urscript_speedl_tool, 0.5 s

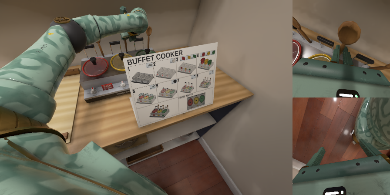R 277 903 -245, -13 97 -22, -87 0 49, 110. L -130 256 696, -47 57 68, 83 1 56, 12. Base. Head 30 50. Camera 1310, 0 77 64, 100 0 0

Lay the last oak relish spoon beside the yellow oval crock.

speedl(in_tool([0.000, 0.000, 0.000, 0.00, 0.00, 0.00]), a=5) # right
rq_move(0) # right
speedl(in_tool([-0.015, 0.008, 0.043, 0.00, 0.00, -0.01]), a=5) # left
rq_move(237) # left
set_base([0.000, 0.000, 0.000])
set_head([0.00, 0.00])
